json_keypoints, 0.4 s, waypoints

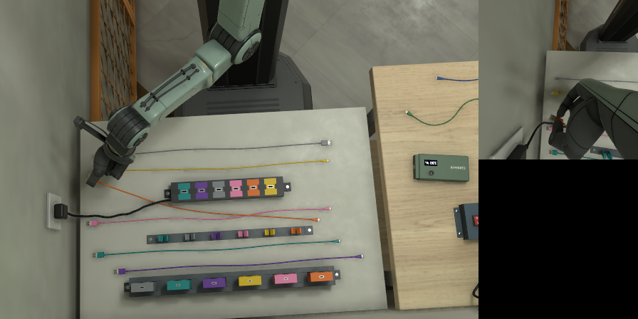R 416 -402 974, 65 -57 -50, -52 14 -84, 1, tips 23 42 128, 24 71 130, 8 54 76, -14 52 67. Base. Camera 641 -58 2269, -20 1 -98, 6 100 0
{"arm": {"points": [337.8, -333.1, 1033.7, 421.6, -403.1, 982.9, 410.7, -400.1, 965.1], "thumb": [22.8, 42.0, 128.2], "index": [24.2, 70.6, 130.4], "middle": [7.8, 53.7, 76.0], "ring": [-13.9, 52.3, 67.0]}, "base": [0.0, 0.0, 0.000]}

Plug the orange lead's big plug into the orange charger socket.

{"arm": {"points": [352.8, -323.6, 1051.8, 453.2, -389.9, 1047.6, 451.7, -387.9, 1027.8], "thumb": [24.3, 50.7, 124.2], "index": [25.3, 62.6, 126.6], "middle": [7.8, 53.7, 75.9], "ring": [-13.9, 52.3, 66.9]}}
